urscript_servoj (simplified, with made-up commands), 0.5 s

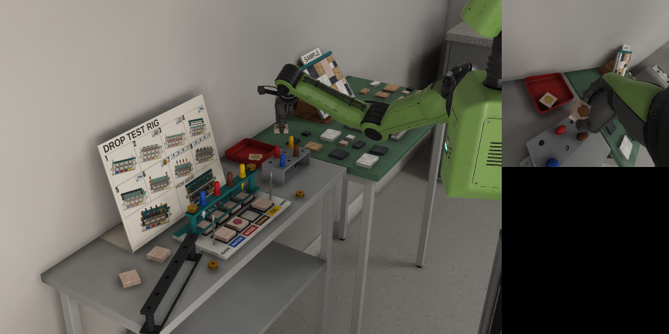R joints 36 41 73 -98 62, 528 -568 144, 1 0 -100, 11 -99 0, 39, tips 15 20 124, 23 74 125, 6 74 125, -10 43 56. Torso joints 767. Base. Camera 389 1255 972, 11 -87 -47, -99 -13 0
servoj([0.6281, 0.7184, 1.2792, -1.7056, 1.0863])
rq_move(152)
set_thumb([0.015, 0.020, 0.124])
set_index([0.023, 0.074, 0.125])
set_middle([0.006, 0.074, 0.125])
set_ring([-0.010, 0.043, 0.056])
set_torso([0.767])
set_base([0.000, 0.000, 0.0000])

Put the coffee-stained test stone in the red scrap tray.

servoj([0.6251, 0.7201, 1.2848, -1.7092, 1.0874])
rq_move(191)
set_thumb([0.015, 0.036, 0.120])
set_index([0.022, 0.065, 0.124])
set_middle([0.006, 0.067, 0.123])
set_base([0.115, -0.002, -0.0334])
